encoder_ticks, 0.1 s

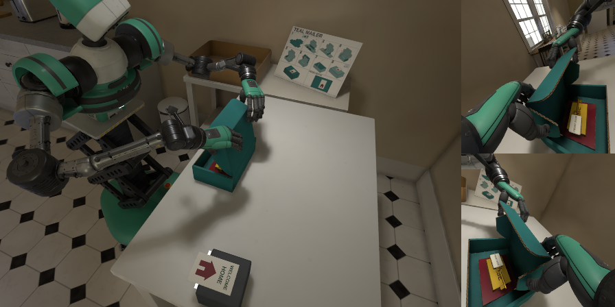R joints 79 47 -65 98 93 -45 -3, 582 -44 938, 3 39 -92, 65 69 31, 58, tips 15 10 124, 21 84 125, 4 83 125, -12 84 121, -27 86 109. L joints 50 45 -24 101 84 -65 -11, 575 148 938, 5 -39 -92, -71 64 -31, 58, tips 15 -10 124, 21 -84 125, 4 -84 125, -12 -84 122, -27 -86 110. Torso joints 188. Base. Camera 860 -571 1476, -32 65 -69, 90 44 1
2951,2581,1306,3159,3101,1536,2015,58,15,10,124,21,84,125,4,83,125,-12,84,121,-27,86,109,2619,2558,1771,3192,3003,1307,1919,58,15,-10,124,21,-84,125,4,-84,125,-12,-84,122,-27,-86,110,188,0,0,2048

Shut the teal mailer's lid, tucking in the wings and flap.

2904,2647,1300,3271,3012,1638,2034,58,15,10,124,21,83,125,4,83,126,-12,84,121,-27,86,109,2507,2618,1808,3301,2986,1420,1884,58,15,-11,124,21,-83,125,4,-83,125,-12,-84,122,-27,-86,110,188,0,0,2048
